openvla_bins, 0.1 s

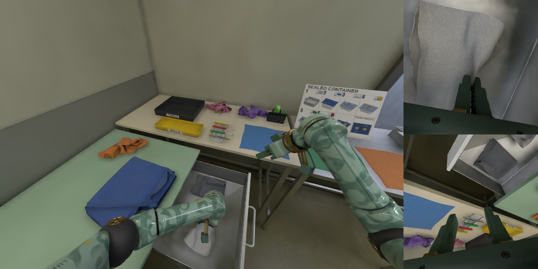R 243 73 520, -26 38 89, -87 30 -38, 44. L -16 390 612, -28 69 67, -89 -44 8, 4. Base. Head -8 38. Camera 1407, 0 -79 -62

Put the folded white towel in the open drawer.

128 128 128 128 128 128 102 124 130 131 129 126 131 10 128 128 128 128 128
